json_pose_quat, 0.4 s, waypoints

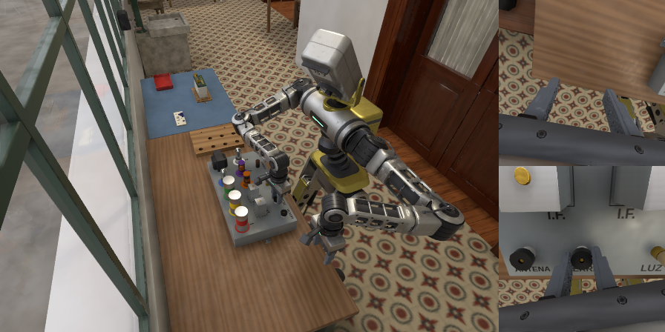R 305 67 82, 0 0 -100, 16 -99 0, 26. L 324 403 207, 0 0 -100, -6 -100 0, 60. Base. Camera 697 768 1020, -27 -68 -69, -92 38 -2
{"right": {"position": [0.305, 0.067, 0.082], "rotation": [0.000, -0.997, -0.078, 0.000], "gripper": 0.026}, "left": {"position": [0.324, 0.403, 0.207], "rotation": [0.000, -1.000, 0.029, -0.002], "gripper": 0.060}, "base": [0.000, 0.000, 0.000]}

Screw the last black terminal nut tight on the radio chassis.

{"right": {"rotation": [0.000, -0.997, -0.077, 0.000], "gripper": 0.051}, "left": {"position": [0.324, 0.403, 0.208]}}
